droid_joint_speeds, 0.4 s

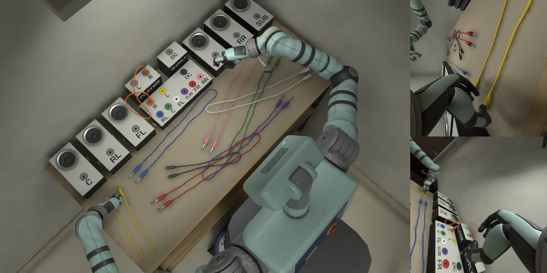R joints 40 68 -4 108 114 -60 -4, 559 -242 231, 32 39 -86, 55 66 50, 12, tips 14 22 91, 14 57 91, 5 36 62. L joints 38 68 -25 88 124 -72 -85, 562 336 19, 52 -2 -85, 21 97 10, 13, tips 14 -20 90, 15 -55 91, 6 -37 62. Torso joints 160. Base. Camera 134 289 1421, 23 -25 -94, -73 -68 0

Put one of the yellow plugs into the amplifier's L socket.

[0.00, 0.00, 0.00, 0.00, 0.00, 0.00, 0.00, 0.84, 0.000, 0.000, 0.000, 0.000, 0.000, 0.000, 0.000, 0.000, 0.000, 0.02, -0.12, 0.03, -0.23, 0.20, -0.10, -0.14, 0.86, 0.000, 0.002, 0.003, -0.004, -0.012, 0.005, 0.000, 0.000, 0.005, 0.000, 0.000, 0.000, 0.000]
